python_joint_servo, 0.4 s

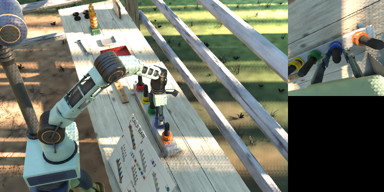R joints 3 43 34 98 -31 49 -135, 511 188 112, 0 0 -100, 0 -100 0, 47. Torso joints 397. Base. Camera 272 -948 1268, 11 75 -65, 98 -19 -5
arm.servo_j([0.060, 0.743, 0.600, 1.707, -0.535, 0.859, -2.362])
arm.gripper.move(0.047)
torso.move(0.397)
base.move(0.000, 0.000, 0.000)

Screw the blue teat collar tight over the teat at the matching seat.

arm.servo_j([-0.089, 0.690, 0.381, 1.715, -0.333, 0.801, -1.544])
arm.gripper.move(0.043)
